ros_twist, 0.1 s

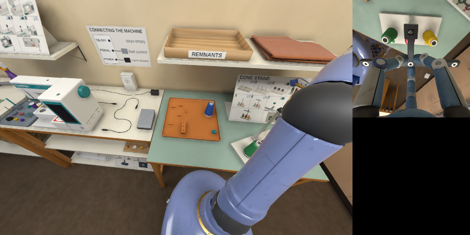R 393 -290 1079, -2 -1 -100, -1 -100 1, 16, tips 0 -15 146, 11 6 146, -18 11 146. Base. Camera 17 160 1469, 64 7 -77, 11 -99 0

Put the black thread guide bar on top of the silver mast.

twist: {linear: {x: -0.001, y: 0.000, z: -0.013}, angular: {x: 0.00, y: 0.00, z: 0.00}}
gripper: {position: 0.001}
thumb: {thumb_x: 0.000, thumb_y: 0.000, thumb_z: 0.000}
index: {index_x: 0.000, index_y: 0.000, index_z: 0.000}
middle: {middle_x: 0.000, middle_y: 0.000, middle_z: 0.000}
cmd_vel: {linear: {x: 0.000, y: 0.000}, angular: {z: 0.00}}
